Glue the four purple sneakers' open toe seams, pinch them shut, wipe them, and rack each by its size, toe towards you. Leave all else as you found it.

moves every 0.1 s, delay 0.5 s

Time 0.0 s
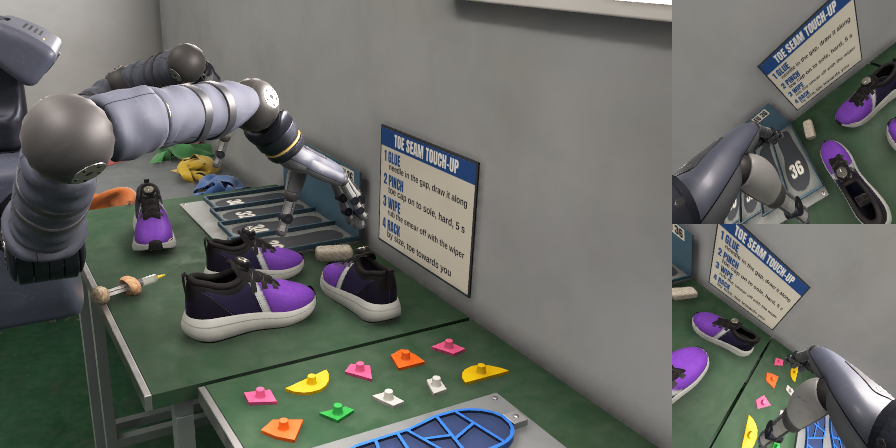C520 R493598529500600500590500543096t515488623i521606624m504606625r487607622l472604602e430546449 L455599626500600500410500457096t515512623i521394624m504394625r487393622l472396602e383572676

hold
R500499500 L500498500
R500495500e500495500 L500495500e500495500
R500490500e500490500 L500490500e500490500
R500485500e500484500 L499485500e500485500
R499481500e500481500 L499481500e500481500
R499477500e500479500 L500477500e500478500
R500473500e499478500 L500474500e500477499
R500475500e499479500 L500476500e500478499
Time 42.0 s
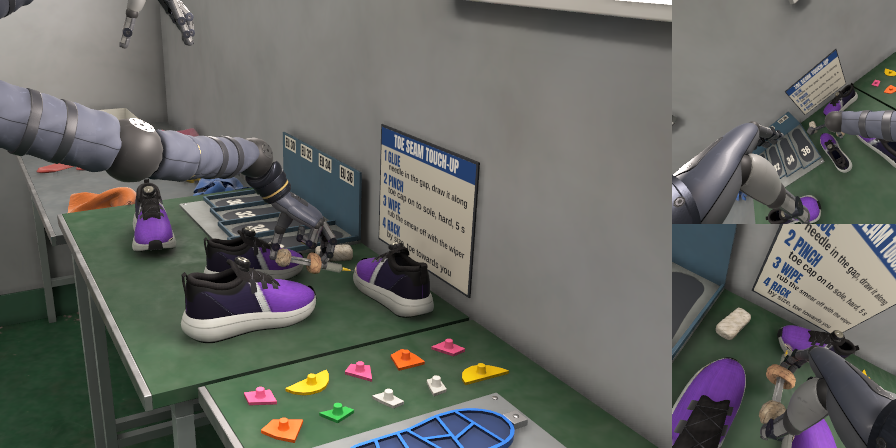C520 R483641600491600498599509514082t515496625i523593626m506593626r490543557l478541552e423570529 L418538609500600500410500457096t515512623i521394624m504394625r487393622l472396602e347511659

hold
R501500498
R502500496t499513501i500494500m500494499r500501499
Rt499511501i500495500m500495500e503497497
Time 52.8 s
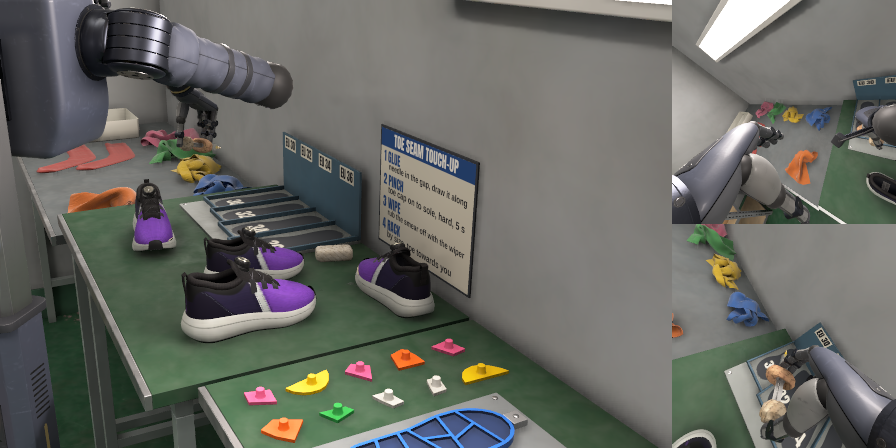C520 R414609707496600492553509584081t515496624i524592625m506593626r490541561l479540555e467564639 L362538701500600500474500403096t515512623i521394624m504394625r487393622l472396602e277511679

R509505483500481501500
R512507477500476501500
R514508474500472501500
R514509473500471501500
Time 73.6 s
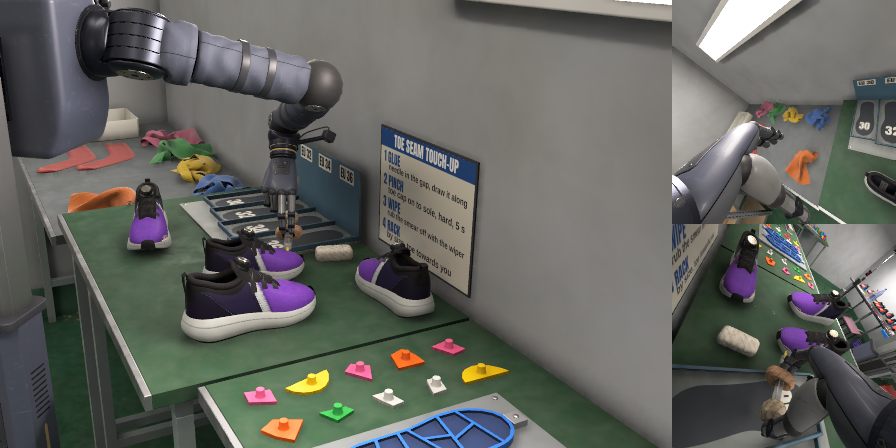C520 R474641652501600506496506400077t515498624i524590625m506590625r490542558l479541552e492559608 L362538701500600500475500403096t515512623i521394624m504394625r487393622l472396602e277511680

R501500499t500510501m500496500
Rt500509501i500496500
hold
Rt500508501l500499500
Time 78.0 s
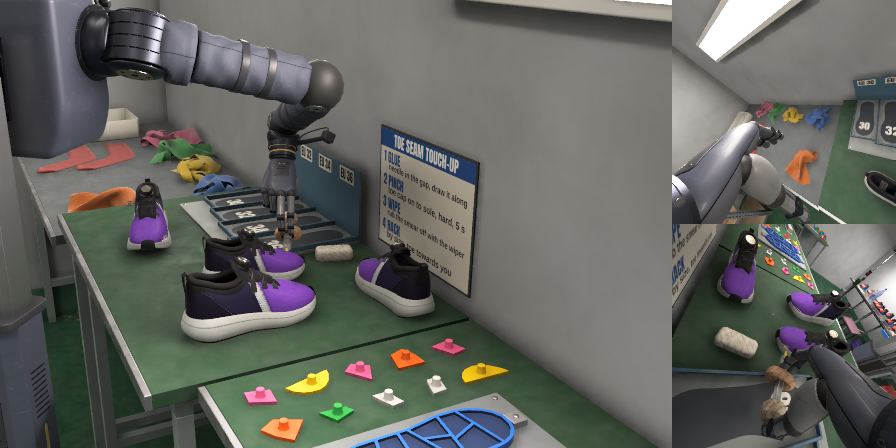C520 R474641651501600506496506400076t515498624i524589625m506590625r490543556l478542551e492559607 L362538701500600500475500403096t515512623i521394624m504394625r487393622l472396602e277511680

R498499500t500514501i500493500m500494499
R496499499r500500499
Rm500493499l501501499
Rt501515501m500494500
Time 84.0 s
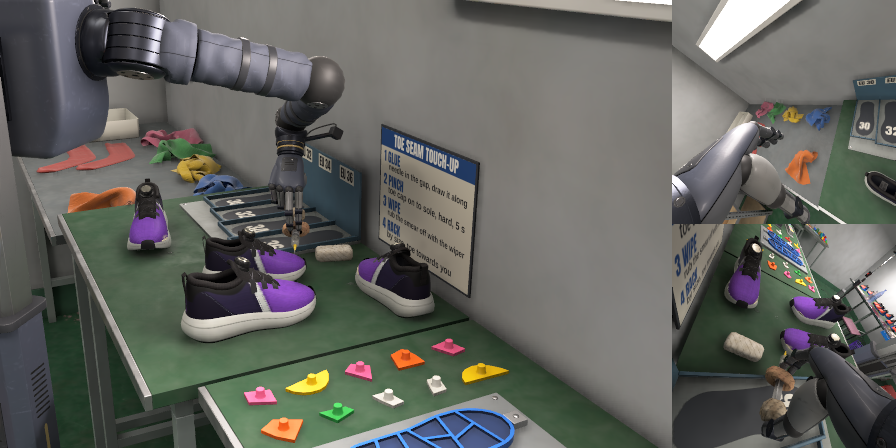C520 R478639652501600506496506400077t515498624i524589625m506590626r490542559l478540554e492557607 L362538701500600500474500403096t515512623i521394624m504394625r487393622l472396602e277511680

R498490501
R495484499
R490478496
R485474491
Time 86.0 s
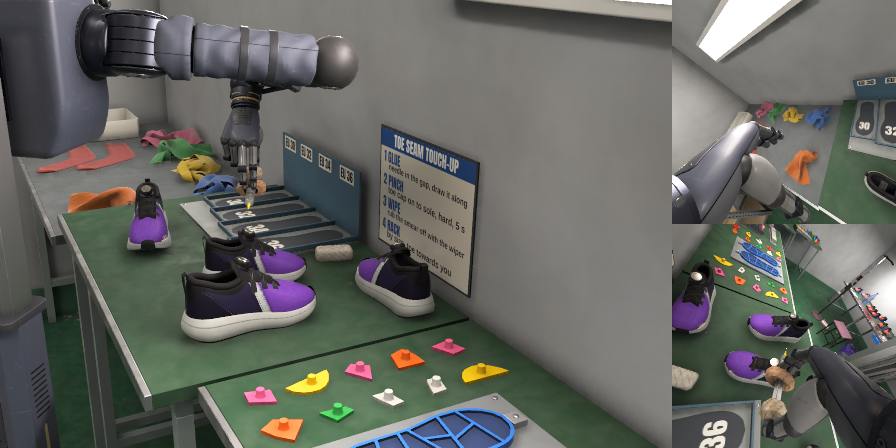C520 R457609631501600506496506400077t515498624i524589625m506590626r490541561l479540555e498546592 L362538701500600500474500403096t515512623i521394624m504394625r487393622l472396602e277511680

R501500499 L502500499 B499500451
B500500440
R502500497 L504499498 B500500435
R501500498 B501500434
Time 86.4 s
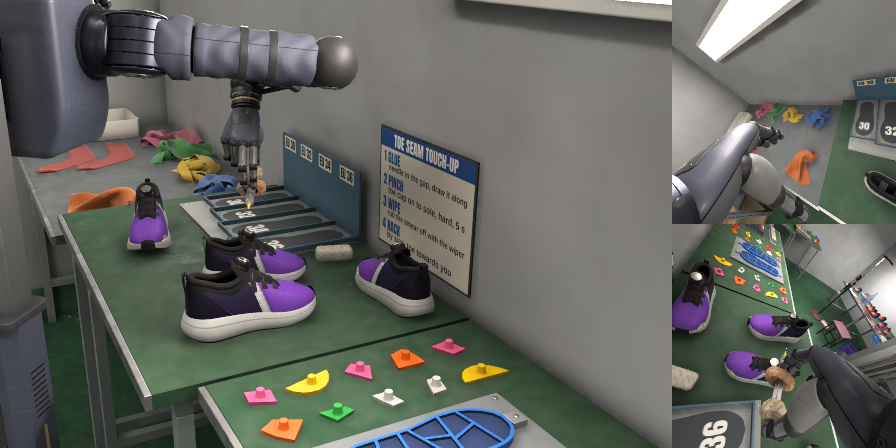C520 R457609631501600506495506400077t515498624i524589625m506590626r490541561l479540555e498546592 L363538701500600500474500403096t515512623i521394624m504394625r487393622l472396602e278511680

Rt501505501i499498500l500500501 B501500439
B501500448
B500500462
R499500501 L498500500 B501500479
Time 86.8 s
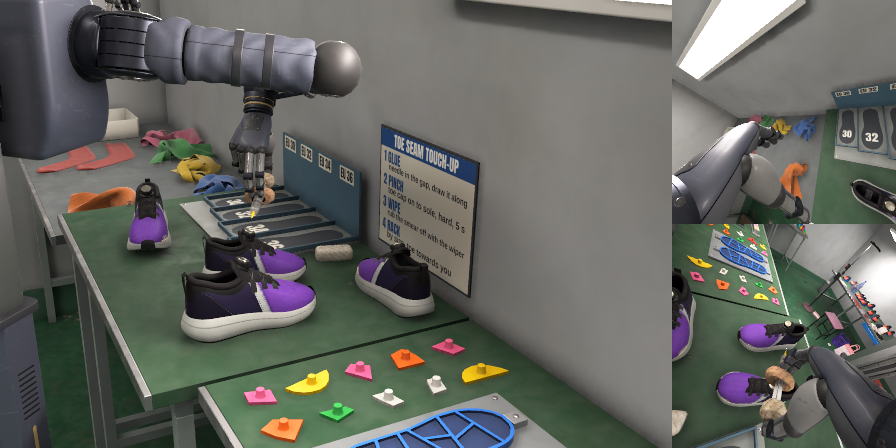C520 R464609615502600506480506402077t515498624i524589625m506590626r490541561l479540555e499546574 L382538699500600500460500408096t515512623i521394624m504394625r487393622l472396602e292511689

L497500500
R499499503
L498501503
hold
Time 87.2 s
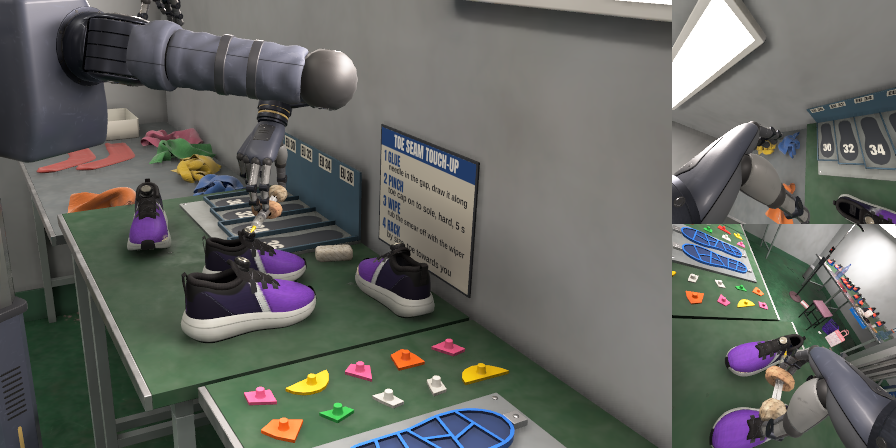C520 R470609596503600506464506407077t516498624i523590625m506590626r490541561l478540556e496546548 L403538693500600500445500417096t515512623i521394624m504394625r487393622l472396602e314511699

hold
R500500498
hold
hold
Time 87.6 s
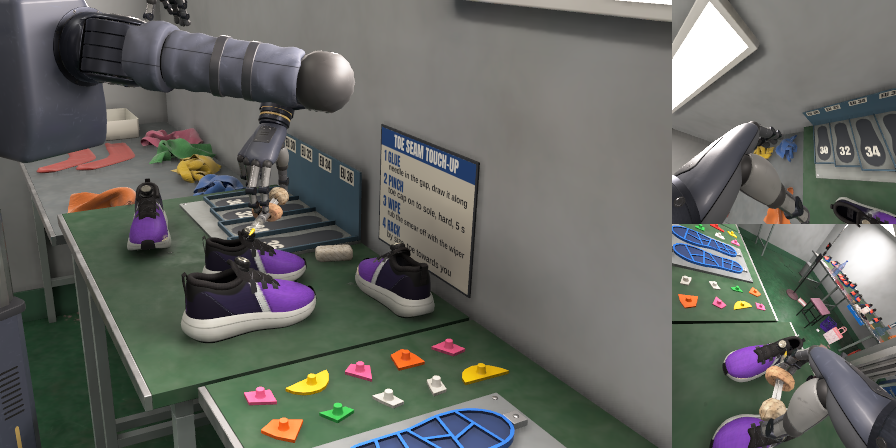C520 R470609594503600506462506408077t516498624i523590625m506590626r490541561l478540556e495546543 L405538692500600500443500418096t515512623i521394624m504394625r487393622l472396602e318511701

Rt499505500i500497500
hold
R502500502
R507500506501500500500
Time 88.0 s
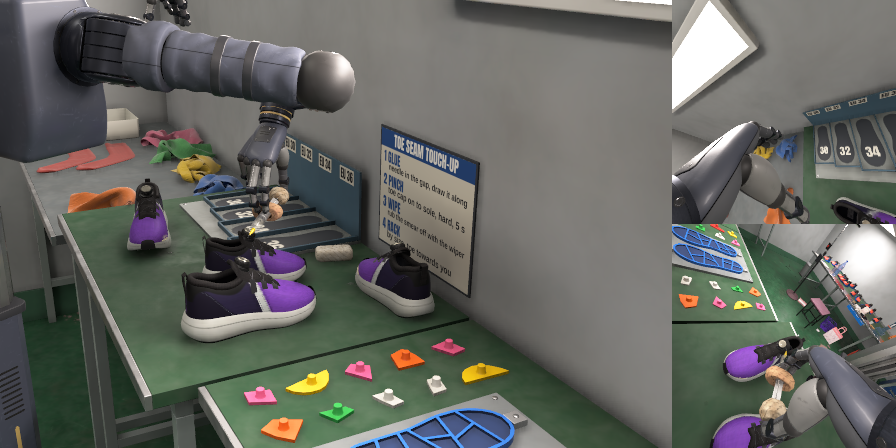C520 R470609594503600506462506408077t516498624i523590625m506590626r490541561l478540556e496546543 L405538692500600500443500418096t515512623i521394624m504394625r487393622l472396602e318511701

R513500512502500499500
R519499518504500499500
R524501523505500499500
R528505527505500499500
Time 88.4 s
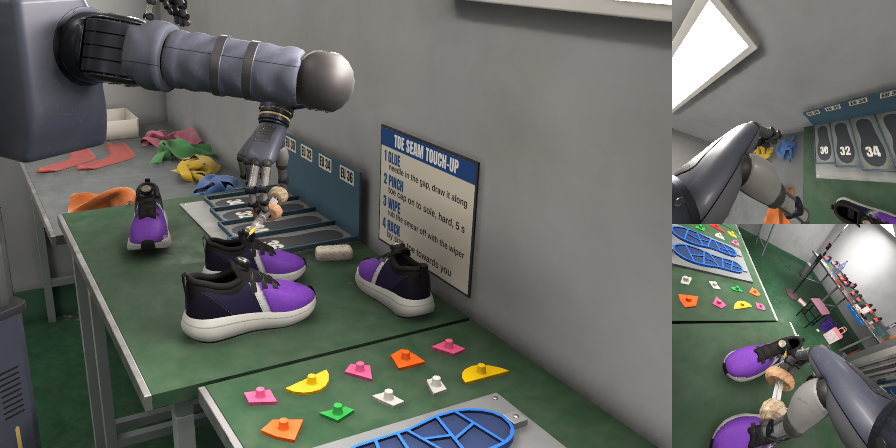C520 R470609594503600505462506408077t515498624i524589625m506590626r490541561l478540556e496546543 L405538692500600500443500418096t515512623i521394624m504394625r487393622l472396602e318511701

R528512526505500498500
R524519523504500498500
R518526517503500499500
R512531511503500499500
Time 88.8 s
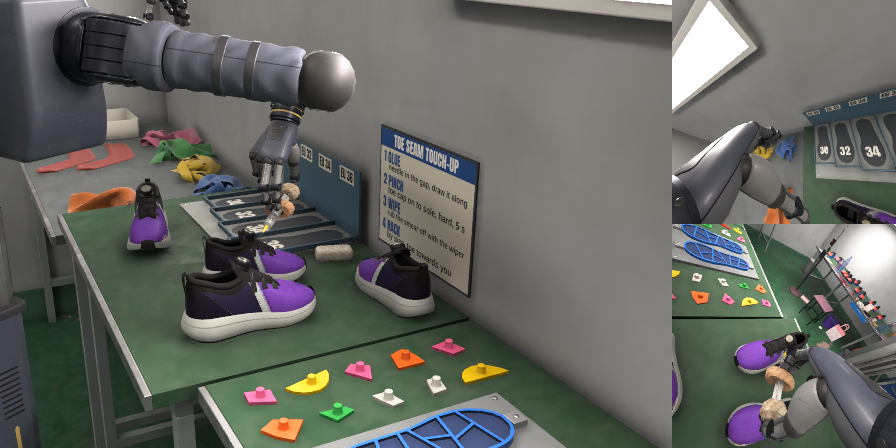C520 R477609600504599510462510408077t515498624i524589625m506590626r490541561l478540556e496546545 L405538692500600500443500418096t515512623i521394624m504394625r487393622l472396602e318511701

R507532505e499508507
R503530500
R501525498
R499520496
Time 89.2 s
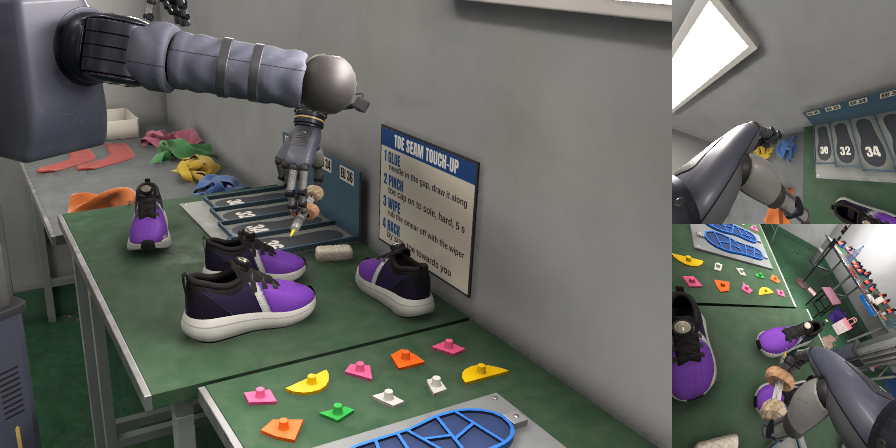C520 R488615611506599516462517409077t515498624i524589625m506590626r490541561l478540556e496548552 L405538692500600500443500418096t515512623i521394624m504394625r487393622l472396602e318511701

R499514496
R498510497
R499506498
hold
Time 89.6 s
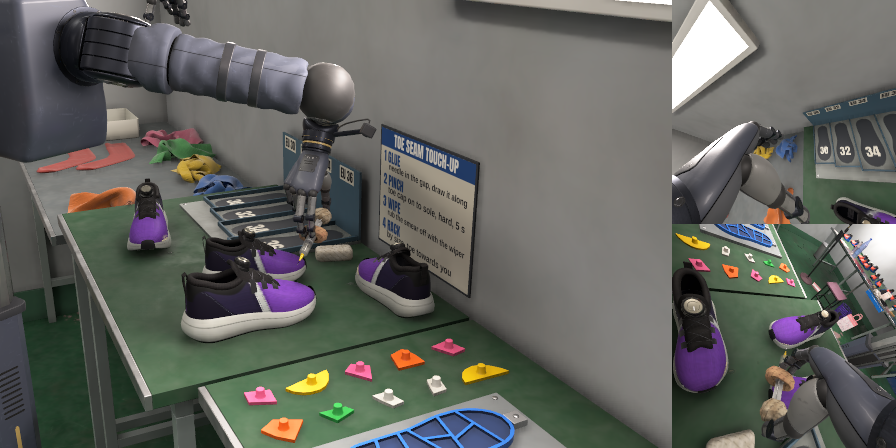C520 R491627613506598517462519410077t515498624i524589625m506590626r490541561l478540556e496552556 L405538692500600500443500418096t515512623i521394624m504394625r487393622l472396602e318511701

hold
hold
R499500497t500507501m500497499l500500499
R498501493t500508501r500501499
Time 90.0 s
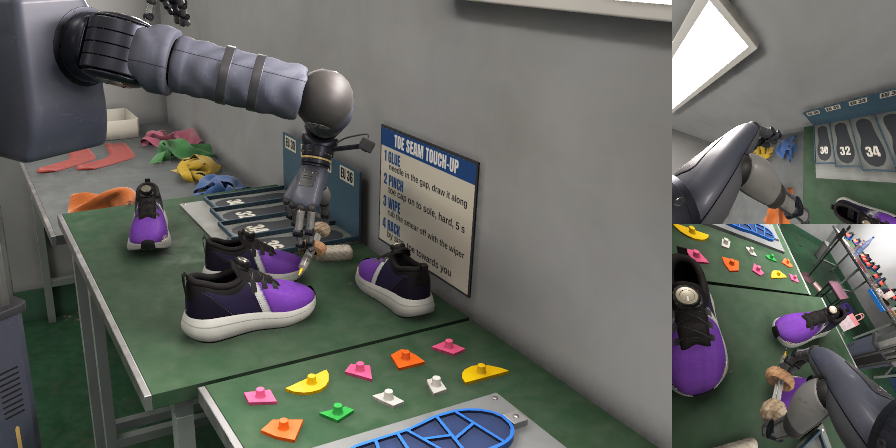C520 R490635612506598518462519409077t515498624i524589625m506590626r490541561l478540556e495555556 L405538692500600500443500418096t515512623i521394624m504394625r487393622l472396602e318511701

R498502489r500501498l500500498
R498502488i500496501
R499502490
R500501493m500496500r500500499
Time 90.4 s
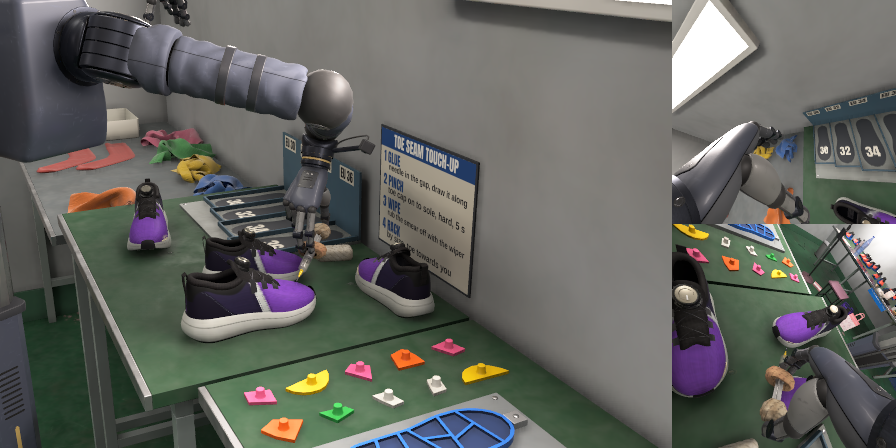C520 R490635612506598518462519409077t515498624i524589625m506590626r490541561l478540556e495555555 L405538692500600500443500418096t515512623i521394624m504394625r487393622l472396602e318511701

R500500496i500496500
R499500497
hold
hold
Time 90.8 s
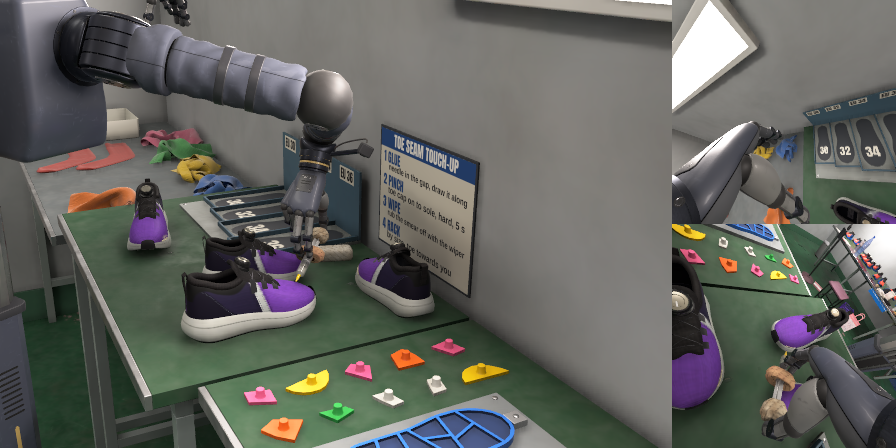C520 R489636607506598518462519410076t515499624i524590625m506590625r490542560l478540554e495555552 L405538692500600500443500418096t515512623i521394624m504394625r487393622l472396602e318511701

hold
R501500499t501512501i500495500m500495500l501501499
R502500499t501514501i500494500m500494500r500501498
Rt501515501i499493500m500493499l500501498
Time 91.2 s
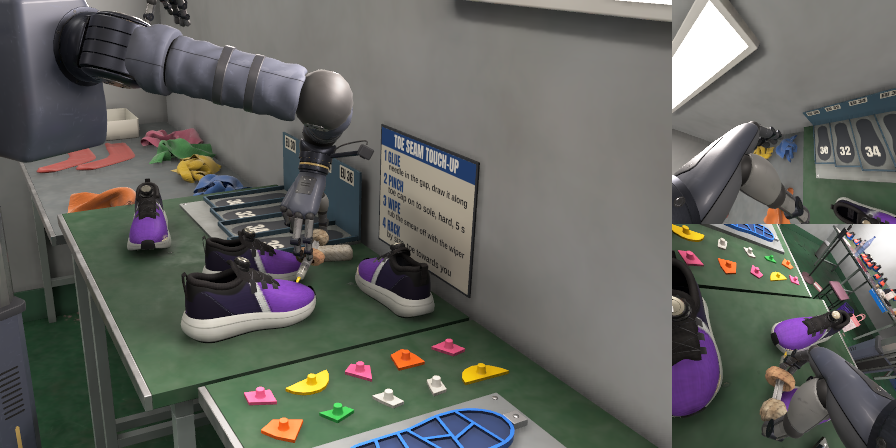C520 R489636606506598518462519410076t515498624i524589626m506590625r490542559l478540554e495555550 L405538692500600500443500418096t515512623i521394624m504394625r487393622l472396602e318511701

Rr500501498
hold
hold
Rt500513501i500494500m500495500r499501499l500501499
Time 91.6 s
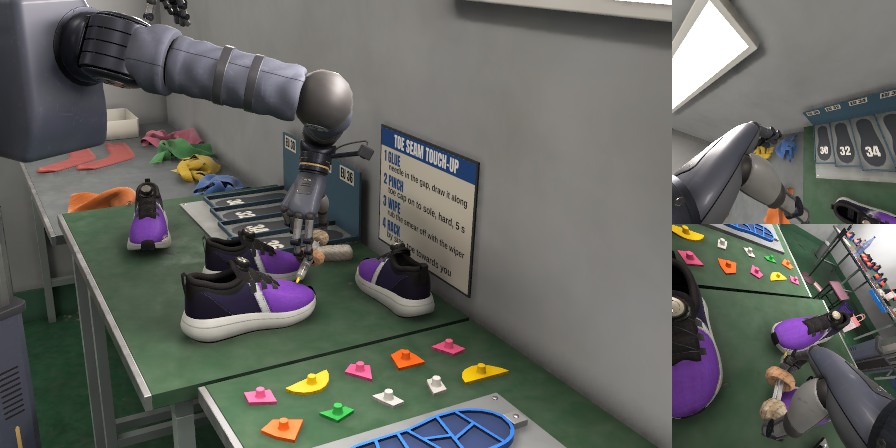C520 R489636605506598518462519410076t515498624i524589625m506590625r490542559l478540554e495555550 L405538692500600500443500418096t515512623i521394624m504394625r487393622l472396602e318511701

R499501500t500511501i500495500
Rm500496500
Rt500510501i500496500l501500500
Rt500509501r500499501l501499501
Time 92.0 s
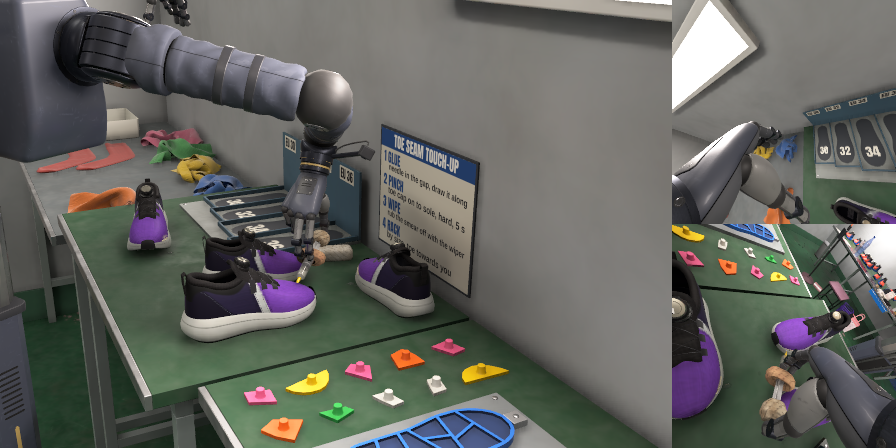C520 R490636605506598518462519410075t515499624i524589625m506589625r490543557l478541552e495555550 L405538692500600500443500418096t515512623i521394624m504394625r487393622l472396602e318511701

hold
Rt500511501i500495500
R501499499t501515501i499493500m500494499
R502499499m500493499
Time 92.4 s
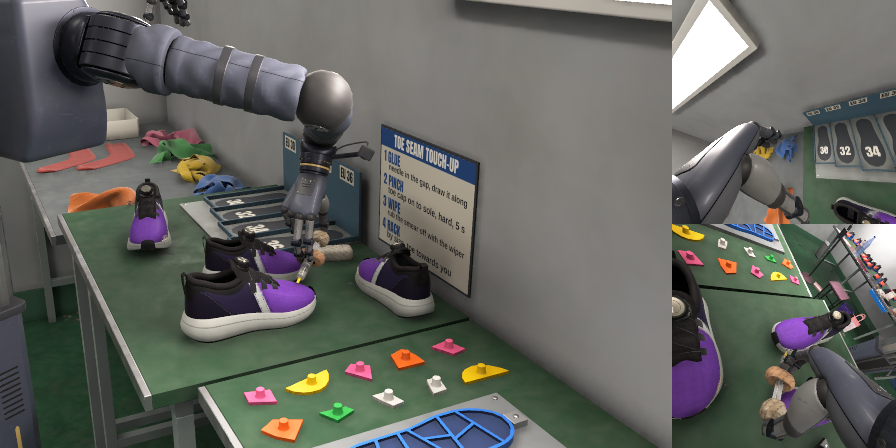C520 R490636605506598518462519410075t515499624i524589625m506589625r489543556l478542551e495555550 L405538692500600500443500418096t515512623i521394624m504394625r487393622l472396602e318511701

Rr500501499
Rl500501499
hold
hold
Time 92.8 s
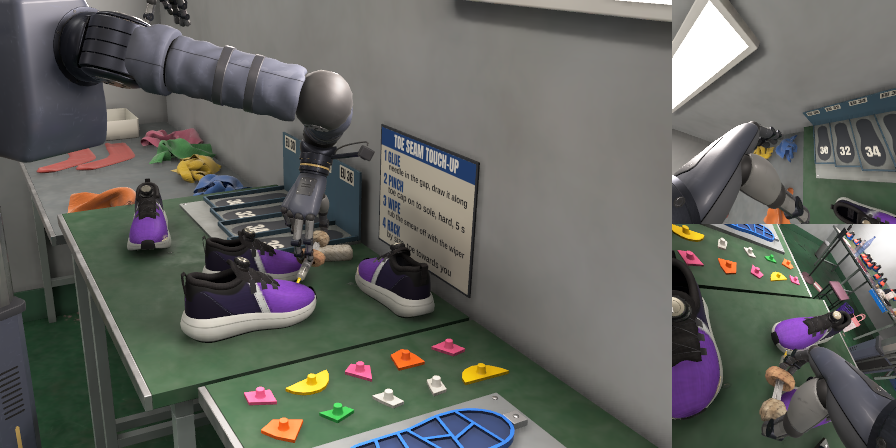C520 R490636605506598518462519410075t515499624i524589625m506589625r490542557l478541552e495555550 L405538692500600500443500418096t515512623i521394624m504394625r487393622l472396602e318511701

Rt500513501i500494500m500495500
R499501499t500512501i500495500
Rt500510501m500496500
Ri500496500
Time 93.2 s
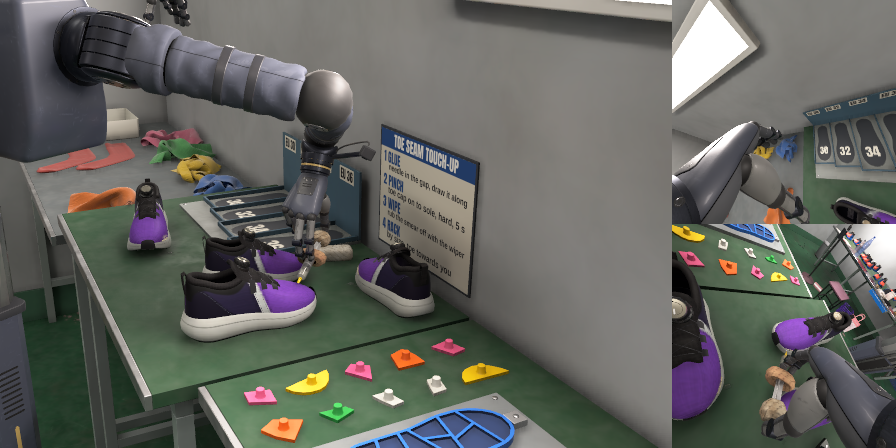C520 R490636605506598518462519410075t515499624i524588625m506589625r490543556l478542551e495555549 L405538692500600500443500418096t515512623i521394624m504394625r487393622l472396602e318511701

R500500500t500509501l501499501
Rm500496500r500499501
Rt500510501
R501499499t500515501i499493501m500494500
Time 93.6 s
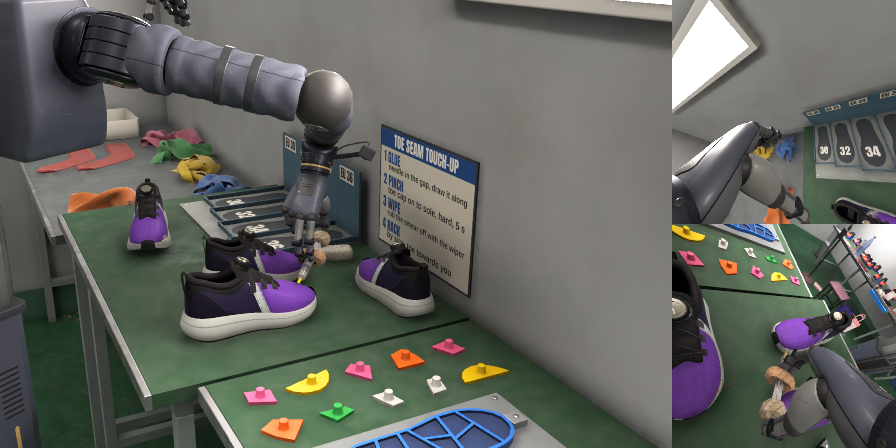C520 R490637605506598518462519410075t515499624i524588625m506589625r490543556l478542551e495555549 L405538692500600500443500418096t515512623i521394624m504394625r487393622l472396602e318511701

Rm500493500r500501499
R501500499t500515501
Rl500501499
R500500500
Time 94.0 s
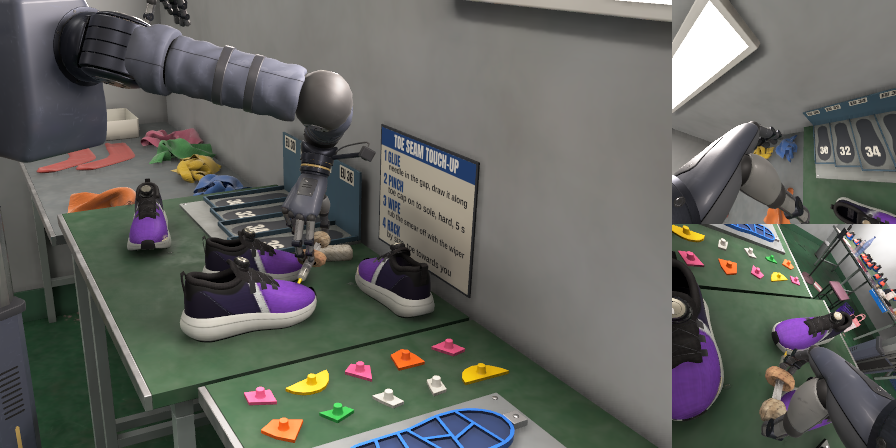C520 R490637605506598518462519410075t515499624i524589625m506589625r490543557l478541552e495555549 L405538692500600500443500418096t515512623i521394624m504394625r487393622l472396602e318511701

hold
hold
R499500500t500512501i500494500m500495500
R498499499t500510501i500495500
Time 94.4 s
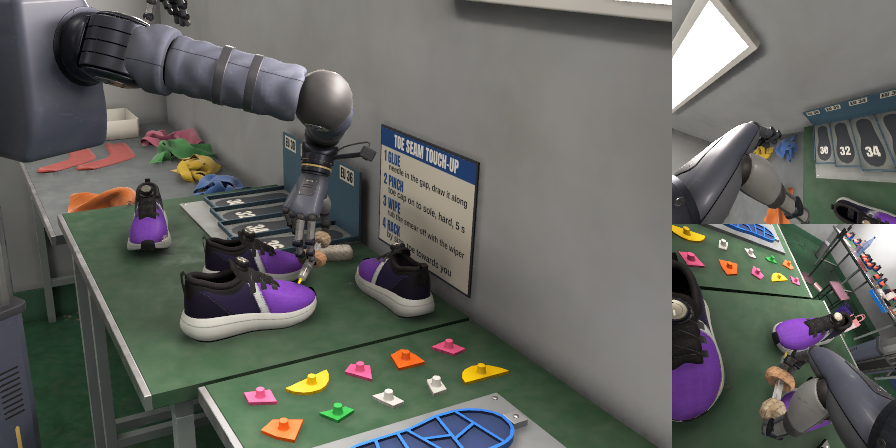C520 R490637605506598518462519410075t515499624i524589626m506589625r490543557l478541552e495554549 L405538692500600500443500418096t515512623i521394624m504394625r487393622l472396602e318511701

hold
Rt500509501i500496500m500496500
Rl500499501
Rt500509501r500499501
